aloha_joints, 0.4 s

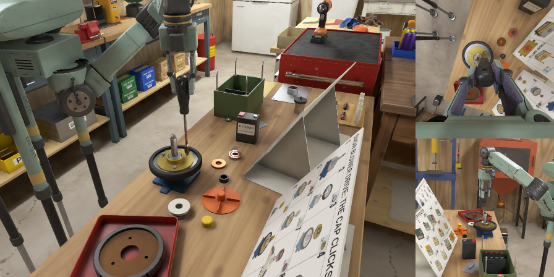R joints -44 123 64 94 54 110 -164, 631 -101 283, 1 1 -100, 98 18 1, 31. Torso joints 609. Base. Camera 856 -794 570, -20 83 -53, 98 22 -2
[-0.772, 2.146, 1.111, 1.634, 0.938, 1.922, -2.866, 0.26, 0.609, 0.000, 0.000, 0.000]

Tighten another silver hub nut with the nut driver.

[-0.703, 2.018, 1.027, 1.640, 1.036, 2.016, -2.086, 0.18, 0.611, 0.000, 0.000, 0.000]
